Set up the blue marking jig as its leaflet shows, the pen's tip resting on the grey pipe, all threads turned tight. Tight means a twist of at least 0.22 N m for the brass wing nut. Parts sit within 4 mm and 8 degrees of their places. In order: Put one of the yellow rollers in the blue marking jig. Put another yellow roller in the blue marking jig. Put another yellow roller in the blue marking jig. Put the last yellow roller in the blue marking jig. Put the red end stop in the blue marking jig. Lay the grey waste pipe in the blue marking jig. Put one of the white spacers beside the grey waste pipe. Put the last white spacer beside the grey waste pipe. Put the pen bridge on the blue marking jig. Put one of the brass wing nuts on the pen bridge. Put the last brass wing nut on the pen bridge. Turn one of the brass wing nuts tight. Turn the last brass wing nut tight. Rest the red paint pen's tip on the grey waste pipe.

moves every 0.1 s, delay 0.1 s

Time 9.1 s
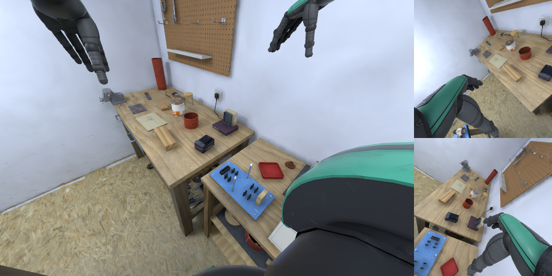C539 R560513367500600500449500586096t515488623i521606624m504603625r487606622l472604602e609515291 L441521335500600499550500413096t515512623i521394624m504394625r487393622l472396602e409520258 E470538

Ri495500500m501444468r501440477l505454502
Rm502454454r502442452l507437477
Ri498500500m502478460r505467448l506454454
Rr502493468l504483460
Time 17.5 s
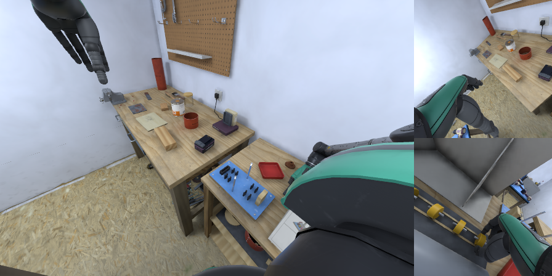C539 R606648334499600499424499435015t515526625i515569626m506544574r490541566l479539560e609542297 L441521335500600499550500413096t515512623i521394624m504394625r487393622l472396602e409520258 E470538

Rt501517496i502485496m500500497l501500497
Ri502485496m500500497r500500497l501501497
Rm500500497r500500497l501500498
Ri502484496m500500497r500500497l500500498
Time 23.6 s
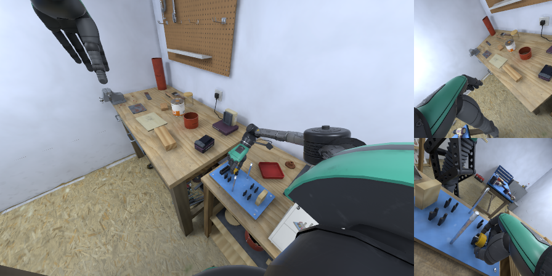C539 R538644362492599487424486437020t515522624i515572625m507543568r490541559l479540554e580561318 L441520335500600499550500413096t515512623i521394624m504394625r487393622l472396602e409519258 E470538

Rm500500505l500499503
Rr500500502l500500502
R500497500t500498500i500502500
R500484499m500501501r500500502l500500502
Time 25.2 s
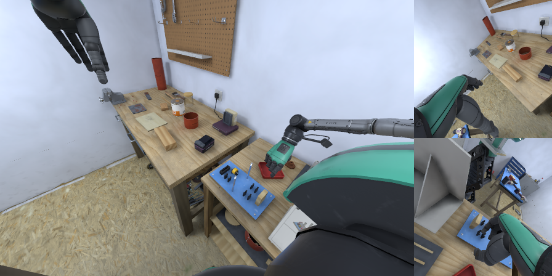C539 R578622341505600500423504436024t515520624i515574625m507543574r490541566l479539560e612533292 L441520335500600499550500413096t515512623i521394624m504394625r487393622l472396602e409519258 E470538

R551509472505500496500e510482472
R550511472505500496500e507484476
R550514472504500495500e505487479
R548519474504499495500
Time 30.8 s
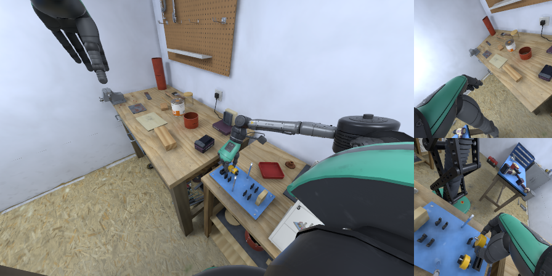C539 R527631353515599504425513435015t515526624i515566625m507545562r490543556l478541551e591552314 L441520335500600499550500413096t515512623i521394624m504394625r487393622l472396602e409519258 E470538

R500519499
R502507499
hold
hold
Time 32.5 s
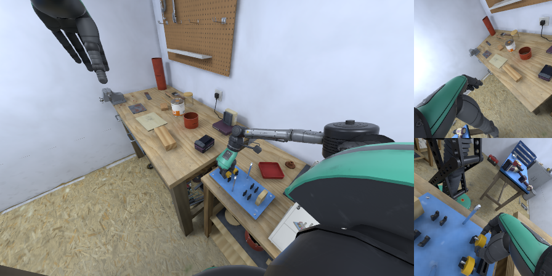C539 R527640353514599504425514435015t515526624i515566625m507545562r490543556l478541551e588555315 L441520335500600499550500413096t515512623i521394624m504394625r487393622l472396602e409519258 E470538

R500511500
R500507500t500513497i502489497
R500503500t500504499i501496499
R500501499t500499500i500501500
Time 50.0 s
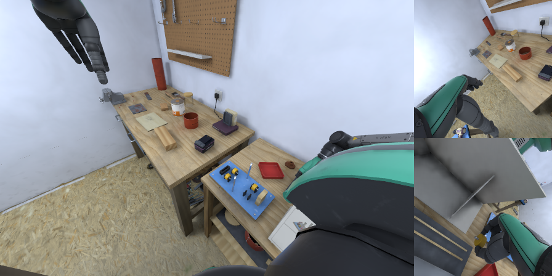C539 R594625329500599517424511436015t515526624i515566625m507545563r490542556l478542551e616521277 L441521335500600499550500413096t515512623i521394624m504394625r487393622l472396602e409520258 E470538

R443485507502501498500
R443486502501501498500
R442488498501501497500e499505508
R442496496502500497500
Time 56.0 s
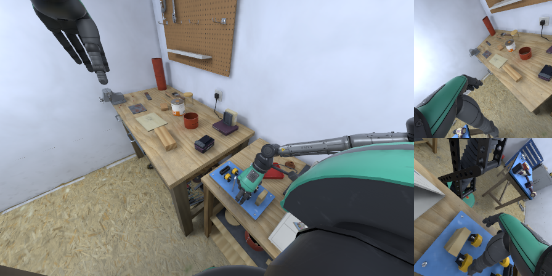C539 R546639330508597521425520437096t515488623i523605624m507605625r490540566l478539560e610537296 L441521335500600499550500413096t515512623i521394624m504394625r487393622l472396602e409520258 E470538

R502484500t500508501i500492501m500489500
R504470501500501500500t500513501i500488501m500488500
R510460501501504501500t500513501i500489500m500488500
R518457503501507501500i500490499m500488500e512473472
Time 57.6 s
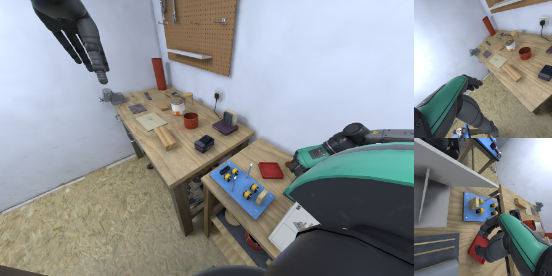C539 R601615338514596523401514501019t515528624i523562625m506562625r490540566l478539559e618517262 L441521335500600499550500413096t515512623i521394624m504394625r487393622l472396602e409520258 E470538

R546501499503517502500t501509498i500497499m500497499r500500498l501500499
R547501498502517502500t500501500i501500500m499500500r500500501l501500500
R547501497502517502500t500501500i500501500m500501500r500500501
R546502496503517502500t499498501r500500501l500500501
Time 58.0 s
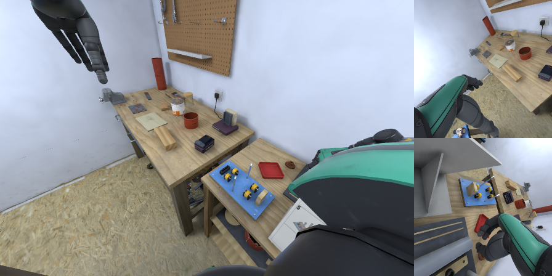C539 R621615337517596522404511526015t515531624i524561625m506562625r490540566l479539559e619519257 L441520335500600499550500413096t515512623i521394624m504394625r487393622l472396602e409519258 E470538

R546501495503517502500
R546501494503517501500
R546501493503517501500e502512491
R546502491502517502500e502515492
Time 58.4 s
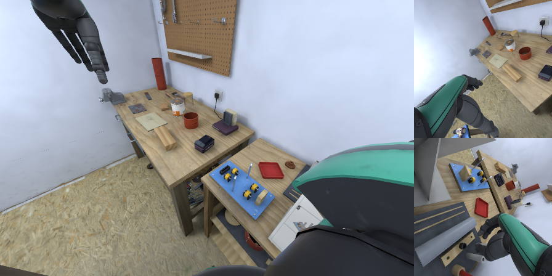C539 R640616335520596521413507549017t515531624i523562625m506563625r490540566l479539560e620524254 L441521335500600499550500413096t515512623i521394624m504394625r487393622l472396602e409520258 E470538

R546504491502517502500e502514498
R546507491503516502500e502517502
R546512492503516501500e502521505
R542518492502515501500e502525509
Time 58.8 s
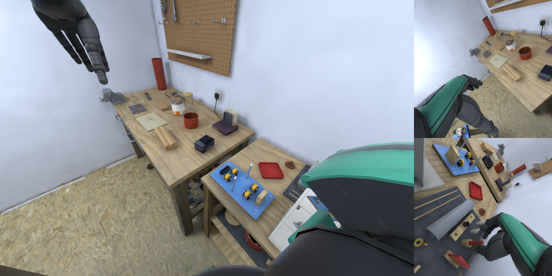C539 R660619331521596520427502569017t515531624i523562625m506563625r490540566l479539560e621531255 L441520335500600499550500413096t515512623i521394624m504394625r487393622l472396602e409520258 E470538

R529525495501511501500e501527511
R515527497501506500500
R505519500
hold
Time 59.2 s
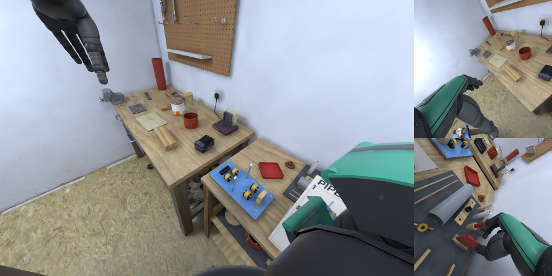C539 R668628330522596519435500576017t515531624i523562625m506563625r490540566l479539560e621540258 L441521335499600499550500413096t515512623i521394624m504394625r487393622l472396602e409520258 E470538

hold
hold
R500508499500501500500
R501517500
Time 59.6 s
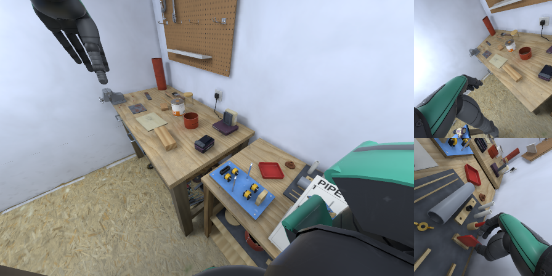C539 R668629330522596519435500576017t515531624i523562625m506563625r490540566l479539560e621541259 L441521335500600499550500413096t515512623i521394624m504394625r487393622l472396602e409520258 E470538

R501519501500501500500
R501515501
R500509501
hold
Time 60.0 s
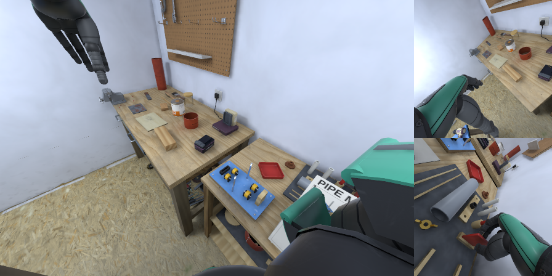C539 R669636330522596519436500577017t515531624i523562625m506563625r490540566l479539560e620547261 L441521335500600499550500413096t515512623i521394624m504394625r487393622l472396602e409520258 E470538

hold
Rt500503500i500498500m500498500
Rt500505500i500496500m500496500
Rt500505500i500496500m500496500
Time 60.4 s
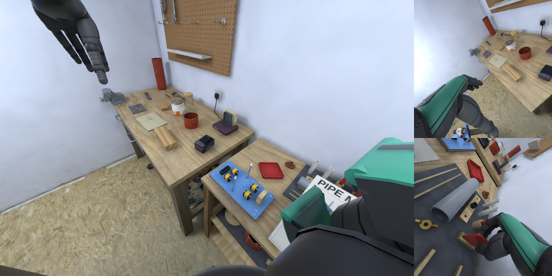C539 R669636331522596518436500577013t515533624i523561625m506561625r490540566l479539560e620547261 L441521335500600499550500413096t515512623i521394624m504394625r487393622l472396602e409520258 E470538

Rt500505500i500495500m500496500
Rt500504500i500495500m500496500
Rt500504500i500495500m500495500
Rt500499500i500498500m500495500
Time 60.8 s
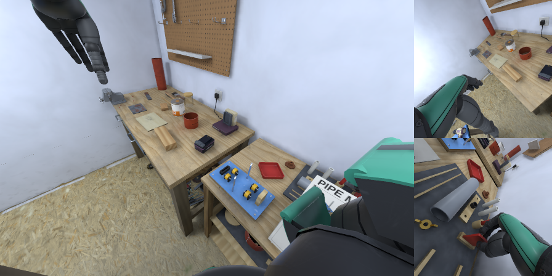C539 R669636330522596518436500577004t515537625i524556626m506556625r490540566l479539560e620547261 L441521335500600499550500413096t515512623i521394624m504394625r487393622l472396602e409520258 E470538

Rt500502499m500500499
Rt501509497i499497498m500499498r500500499l500500499
Rt501515495i499495498m499497498r500500497l501500497
Rt501516494i499493497m499494497
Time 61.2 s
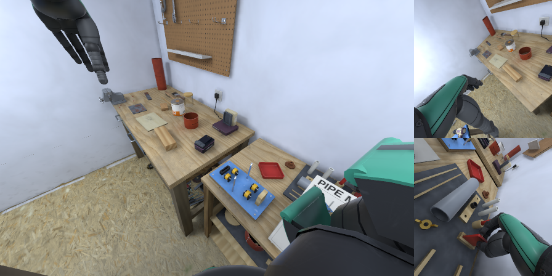C539 R669636330522596518436500577002t515539624i524555625m506556625r490540565l479539558e620547261 L441521335500600499550500413096t515512623i521394624m504394625r487393622l472396602e409520258 E470538

Rt501514495r500500497l501501497
Ri498492497m500493497r500500497l501501497
Rr500500497
Rr500500497l500500498
R500497500
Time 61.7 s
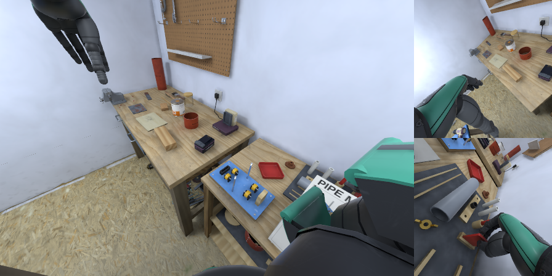C539 R669636330522596519436500577001t515539624i523555625m506556625r490540561l479540554e620547261 L441521335500600499550500413096t515512623i521394624m504394625r487393622l472396602e409520258 E470538

R500487499r500501497l500500498
R499475499
R494463500
R487457503501500501500r500501498l500501499
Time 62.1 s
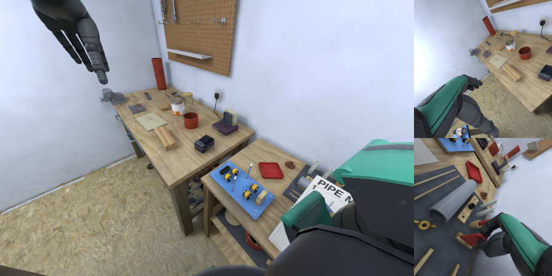C539 R668630330523596518436500577001t515539624i523555625m507556625r490541558l479540552e621539258 L441521335499600499550500413096t515512623i521394624m504394625r487393622l472396602e409520258 E470538

R475458506501500502500
R463464510501500503500
R453473512501500503500r499501499l500501499
R449481512502500503500
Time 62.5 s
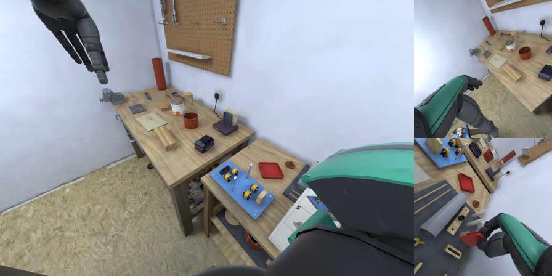C539 R656614333520596519436498577001t515539624i523555625m507556625r490542556l478541551e620524250 L441521335499600499550500413096t515512623i521394624m504394625r487393622l472396602e409520259 E470538

R446487513502499504500e495483487
R446491513502499504500
R446494513502500504500
R446495512502500504500
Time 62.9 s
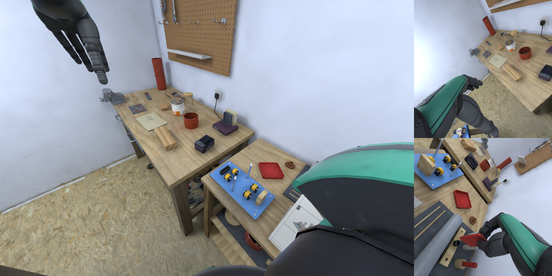C539 R634609339516596522436493577001t515539624i523555625m507556625r490542556l478542551e618517247 L441521335499600499550500413096t515512623i521394624m504394625r487393622l472396602e409520258 E470538

R445495513502499504500
R445495513502499504500
R445494513502500503500
R446494513502500503500
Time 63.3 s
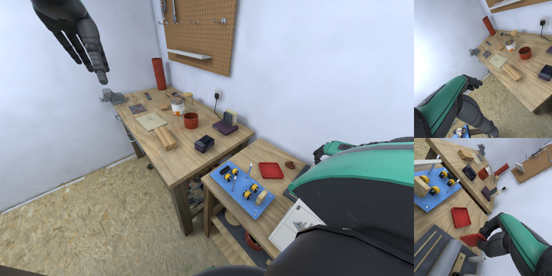C539 R611607344511596524436488576001t515539624i523555625m507556625r490542556l478542551e616512249 L441521335499600499550500413096t515512623i521394624m504394625r487393622l472396602e409520258 E470538

R446495513501500504500
R445495513502500504500
R445495513502499504500
R445494513502499503500
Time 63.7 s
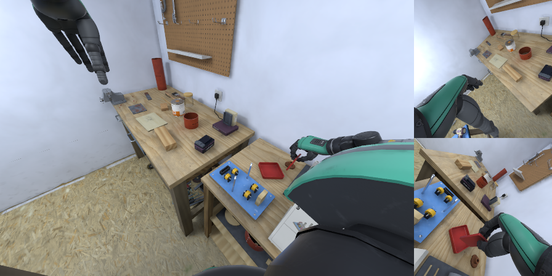C539 R588605349507596526437484576001t515539624i523555625m507556625r490542556l478542551e615508257 L441521335499600499550500413096t515512623i521394624m504394625r487393622l472396602e409520258 E470538

R445495513502500503500
R445495513502500504500
R445495513502500504500
R446496513502499503500e491500537
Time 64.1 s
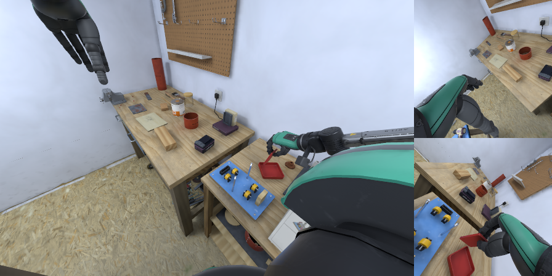C539 R565603354502596528438479576001t515539624i523555625m507556625r490542556l478542551e613507271 L441521335499600499550500413096t515512623i521394624m504394625r487393622l472396602e409520258 E470538

R445500512502499503500e491506540
R445505512502500504500e493517540
R449514512502500504500
R455526511502500503500
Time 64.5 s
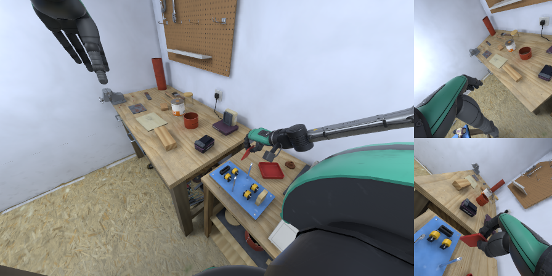C539 R542604359498595530439475575001t515539624i523555625m507556625r490542556l478542551e610513288 L441520335499600499550500413096t515512623i521394624m504394625r487393622l472396602e409520258 E470538

R464537509502500502500
R475545506
R487544503501499501500
R495536501
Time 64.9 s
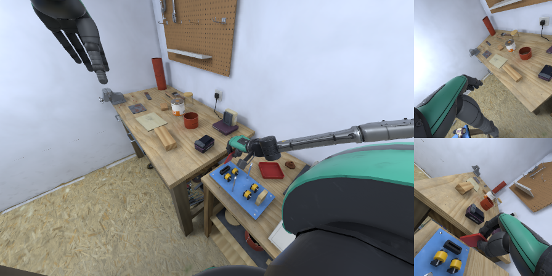C539 R528620362495595531440473575001t515539624i523555625m507556625r490542556l478542551e609535297 L441520335499600499550500413096t515512623i521394624m504394625r487393622l472396602e409520258 E470538

R499520500
hold
R500500500
hold
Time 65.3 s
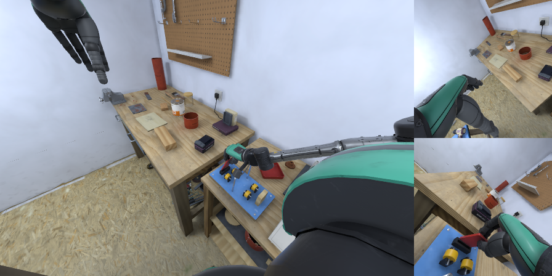C539 R528627363494595532439472574001t515539624i523555625m507556625r490542556l478542551e608539298 L441520335500600499550500413096t515512623i521394624m504394625r487393622l472396602e409519258 E470538

R500500500
R500503500501501502500
R501505500501501503500
R501506499501501502500
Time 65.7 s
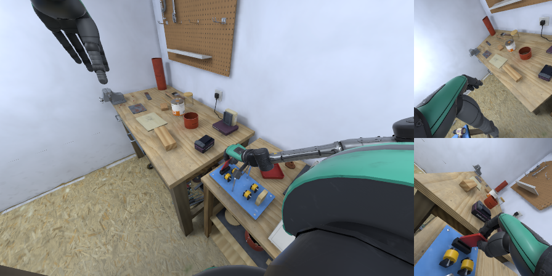C539 R528628363493594532440470574001t515539624i523555625m507556625r490542556l478542551e608540298 L441521335500600499550500413096t515512623i521394624m504394625r487393622l472396602e409520258 E470538

R501505499
R501503499
R502501499
R503500498499500500500
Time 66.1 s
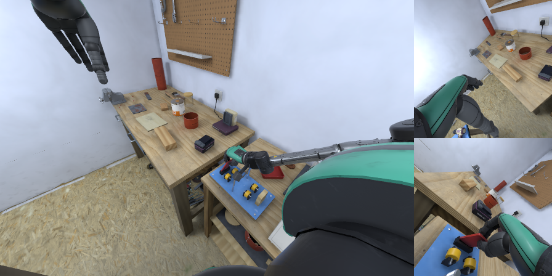C539 R528630363492594533441469575001t515539624i523555625m507556625r490542556l478542551e608541298 L441520335500600499550500413096t515512623i521394624m504394625r487393622l472396602e409520258 E470538

R503500499498500499500
R502500502497500497500
R500500506496500495500
R497500506495501493500
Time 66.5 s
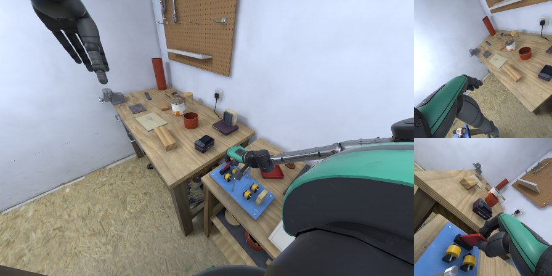C539 R529630363495595530440473575001t515539624i523555625m507556625r490542556l478542551e608540298 L441520335500600499550500413096t515512623i521394624m504394625r487393622l472396602e409520258 E470538

R495500506495501492500
R494500505496500490500
R492502503496500489500
R490503502497501489500
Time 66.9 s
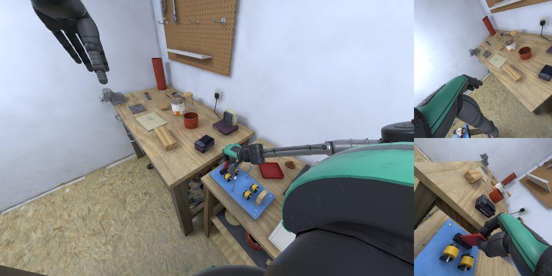C539 R527631365509597523438488577001t515539624i523555625m507556625r490542556l478542551e606547301 L441520335500600499550500413096t515512623i521394624m504394625r487393622l472396602e409520258 E470538

R489503502497500489500t502512496r500501500
R493502501498500493500
hold
hold
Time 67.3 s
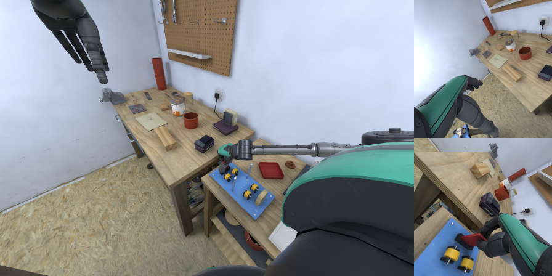C539 R525632365519596520437496578001t515539624i523555625m507555625r490543556l478542551e603553303 L441521335500600499550500413096t515512623i521394624m504394625r487393622l472396602e409519258 E470538

hold
R500503500
R499506500
R499507500
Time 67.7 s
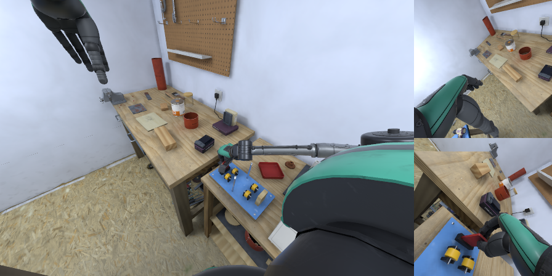C539 R525633366519596520437496578001t515539624i523555625m507555625r490543556l478542551e602553303 L441520335500600499550500413096t515512623i521394624m504394625r487393622l472396602e409519258 E470538

R500506500
hold
R500501500
hold
hold
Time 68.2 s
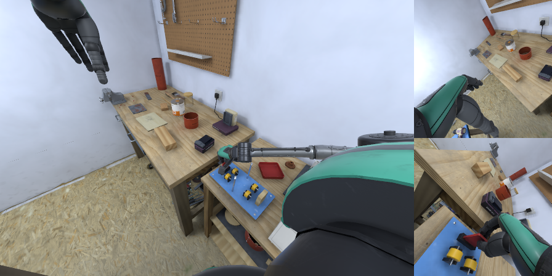C539 R525634366519596520437496578001t515539624i523555625m507555625r490543556l478542551e602555303 L441520335500600499550500413096t515512623i521394624m504394625r487393622l472396602e409520259 E470538

Rt501510497i499495498m499495498
Rt500503499i500498499m500498499
Rt500499500i500501500m500501500
Rt500499500i500501500
Rt500498500i500502500m500502500
Rt500498500i500503500m500503500
Rt500496500i500504500m500504500
Rr500499502l500499502
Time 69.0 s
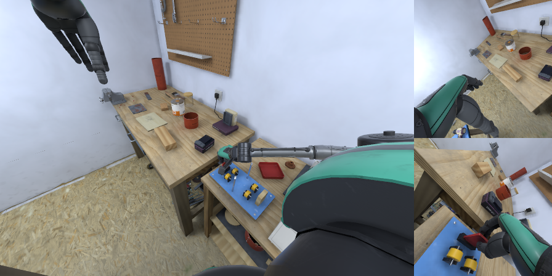C539 R525635366519596520437496578008t515535624i523558625m506558625r490543556l478542551e602555303 L441520335500600499550500413096t515512623i521394624m504394625r487393622l472396602e409519258 E470538

Ri500502500r500497504l500499503
Rr500498506l501498506
Ri500501500r500499503l500500504
Rr500500502l500500502
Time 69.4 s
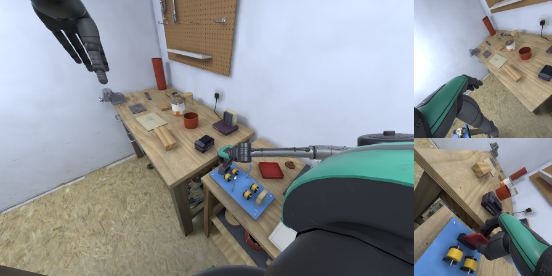C539 R525635366519596520437496578013t515533624i523561625m506561625r490540561l478540555e602555303 L441520335500600499550500413096t515512623i521394624m504394625r487393622l472396602e409520258 E470538

Rr500500502l500500502
hold
Rr500500502
R500497500t500497500i500503500m500503500r500500502l501500501
R500485500t500491500i500508500m500509500r500500502l501500501
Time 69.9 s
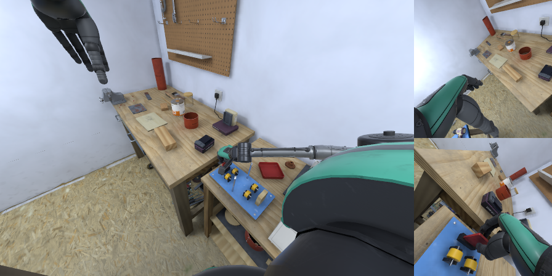C539 R525635366519596520437496578013t515533624i523561625m506561625r490540564l478540558e602555303 L441520335500600499550500413096t515512623i521394624m504394625r487393622l472396602e409520258 E470538

R502471500500501500500t500486500i500514500m500514500r500500502
R511461498500504501500t500483500i500517500m500517500l500499501
R523459496500508502500t500485500i500515500m500515500
R536467495499513504500
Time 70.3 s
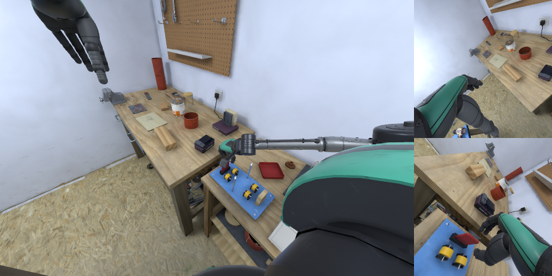C539 R528622365519596520440495580046t515517624i524578625m507578625r490540566l479539559e604548302 L441521335500600499550500413096t515512623i521394624m504394625r487393622l472396602e409519258 E470538

R545480494499517505500
R549491494499518506500
R549497493499518506500
R549500493498518506500
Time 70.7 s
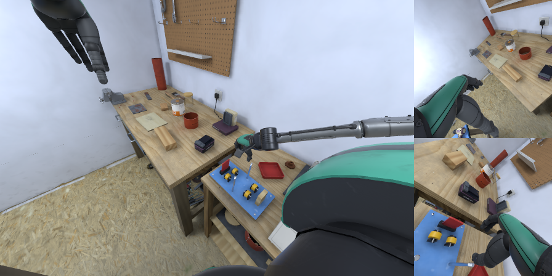C539 R546615363515598515461492592059t515510624i524584625m507584625r490540566l478539559e610528295 L441520335500600499550500413096t515512623i521394624m504394625r487393622l472396602e409520258 E470538

R549501492498519505500
R549502491499519505500
R549502489499518505500
R548502488499518505500
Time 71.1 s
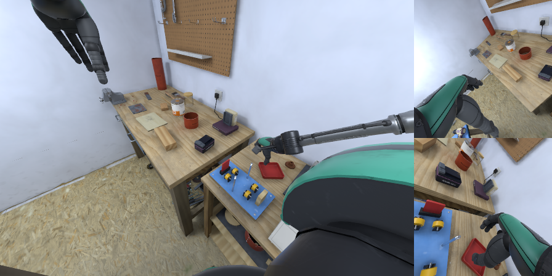C539 R569616358510599509491492599059t515510624i524584625m507584625r490540566l478539559e612513284 L441521335500600499550500413096t515512623i521394624m504394625r487393622l472396602e409520258 E470538

R547502487499518505500
R547502485499518505500
R547502483499518505500
R546502482499519505500
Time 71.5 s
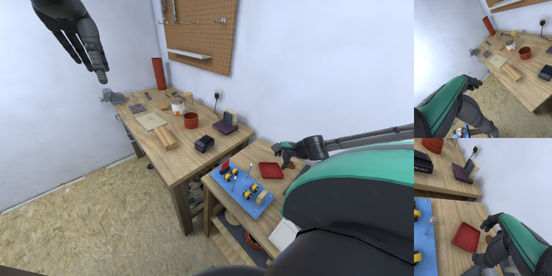C539 R586617353505600506515493599059t515510624i524584625m507584625r490540566l478539559e612509278 L441520335500600499550500413096t515512623i521394624m504394625r487393622l472396602e409520258 E470538

R545503481499519506500
R545503479499518506500
R545502478499518505500
R544502477499518505500
